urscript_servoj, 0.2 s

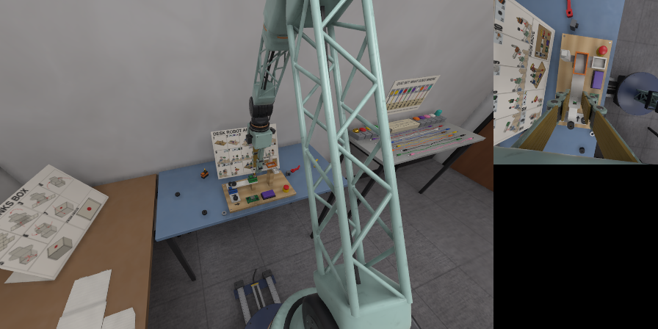R joints 8 37 114 0 29 -98, 719 -93 181, 0 0 -100, -100 0 0, 30. Torso joints 149. Base. Camera 60 184 826, 71 -23 -66, -31 -95 0
servoj([0.1350, 0.6452, 1.9905, 0.0015, 0.5016, -1.7111])
rq_move(212)
set_torso([0.149])
set_base([0.000, 0.000, 0.0000])

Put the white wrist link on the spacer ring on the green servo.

servoj([0.1337, 0.6492, 1.9939, -0.0087, 0.4954, -1.7051])
rq_move(255)
set_base([0.000, 0.000, -0.0004])
